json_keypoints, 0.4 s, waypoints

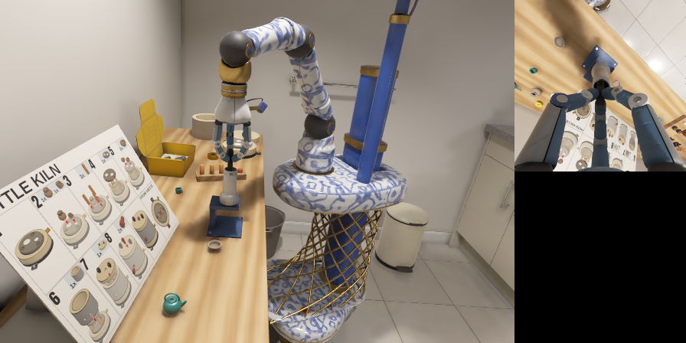R 495 270 1060, 0 1 -100, 24 97 1, 7, tips 0 -11 146, 10 6 146, -10 6 146. Base. Camera 759 1017 1368, -38 -83 -40, -92 38 8
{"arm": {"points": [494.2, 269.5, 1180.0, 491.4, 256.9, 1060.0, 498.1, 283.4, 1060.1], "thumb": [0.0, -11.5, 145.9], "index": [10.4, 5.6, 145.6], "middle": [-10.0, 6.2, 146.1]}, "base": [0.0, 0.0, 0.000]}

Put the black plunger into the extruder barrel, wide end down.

{"arm": {"points": [492.6, 269.7, 1174.8, 491.0, 260.3, 1054.7, 495.9, 279.7, 1054.8], "thumb": [0.0, -2.6, 141.5], "index": [-1.0, -0.9, 138.7], "middle": [1.0, -0.4, 139.6]}, "base": [0.0, 0.1, 0.000]}
